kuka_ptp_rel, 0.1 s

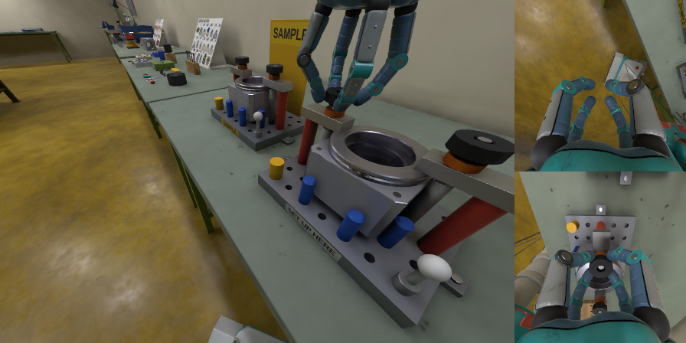R joints 89 24 -70 97 89 -93 171, 393 0 966, 0 0 -100, 15 -99 0, 30, tips 0 -20 123, 22 0 123, 0 24 123, -22 0 123. L joints 68 111 -46 120 -64 98 4, 313 443 1110, 1 0 -100, 88 -47 0, 24, tips 0 19 123, 19 0 123, 0 -19 123, -19 0 124. Torso joints 432. Base. Camera 156 26 1032, 71 23 -66, 31 -95 0

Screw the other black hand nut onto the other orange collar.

R: PTP_REL {A1 -0.07, A2 0.08, A3 0.11, A4 0.13, A5 0.02, A6 -0.10, A7 -6.67}
R: GRIP(35.0)
R: SET_thumb({thumb_x 0.0, thumb_y -1.7, thumb_z 0.2})
R: SET_index({index_x 1.7, index_y 0.0, index_z 0.2})
R: SET_middle({middle_x 0.0, middle_y 1.6, middle_z 0.3})
R: SET_ring({ring_x -1.5, ring_y 0.0, ring_z 0.2})
L: PTP_REL {A1 0.02, A2 0.01, A3 0.02, A4 0.05, A5 0.02, A6 0.01, A7 0.05}
L: GRIP(24.7)
